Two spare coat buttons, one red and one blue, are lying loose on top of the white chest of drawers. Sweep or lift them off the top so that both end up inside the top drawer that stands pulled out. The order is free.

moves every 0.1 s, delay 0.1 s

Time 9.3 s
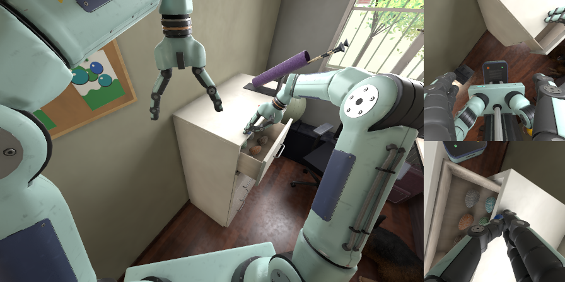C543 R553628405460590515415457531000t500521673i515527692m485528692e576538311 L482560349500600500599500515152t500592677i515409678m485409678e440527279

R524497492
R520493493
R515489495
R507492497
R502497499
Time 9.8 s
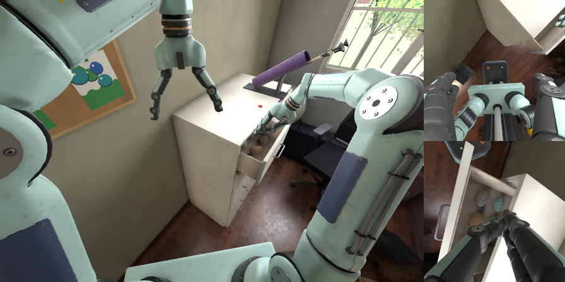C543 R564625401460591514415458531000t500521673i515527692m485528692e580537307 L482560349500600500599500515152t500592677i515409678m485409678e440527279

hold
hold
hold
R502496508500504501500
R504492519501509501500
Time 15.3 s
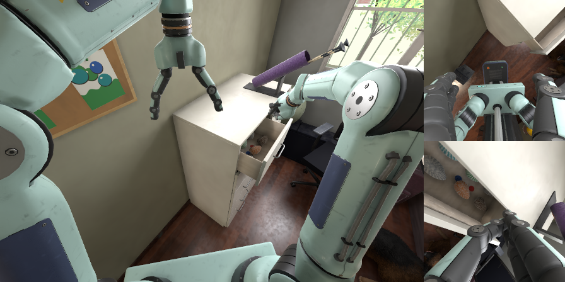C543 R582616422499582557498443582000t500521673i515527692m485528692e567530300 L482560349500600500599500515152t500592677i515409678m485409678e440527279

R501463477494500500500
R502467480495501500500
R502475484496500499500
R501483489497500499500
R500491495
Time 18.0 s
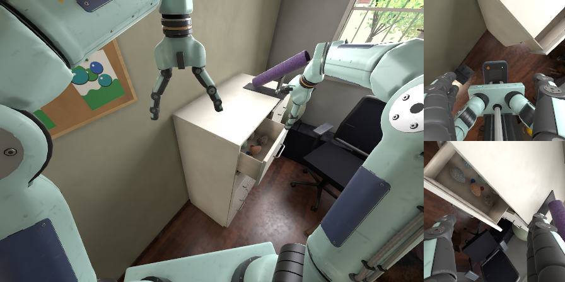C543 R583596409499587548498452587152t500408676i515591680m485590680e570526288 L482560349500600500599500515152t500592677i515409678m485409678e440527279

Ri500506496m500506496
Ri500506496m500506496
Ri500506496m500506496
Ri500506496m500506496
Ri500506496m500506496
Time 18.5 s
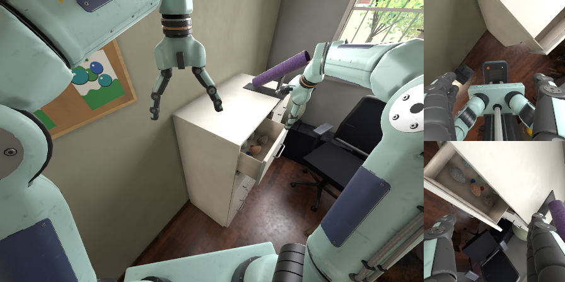C543 R583596409499587548498452587152t500408677i515590680m485589681e570526288 L482560349500600500599500515152t500592677i515409678m485409678e440527279

Ri500506496m500506496
Ri500506496m500506496
Ri500506496m500506496
Ri500506496m500506496
Ri500506496m500506496
Ri500506496m500506496
Ri500506496m500507496
Ri500507496
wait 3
Rm500506496
Ri500506496m500506496
Ri500506496m500506496
Ri500506496m500506496
Ri500506496m500507496
Ri500507496
done
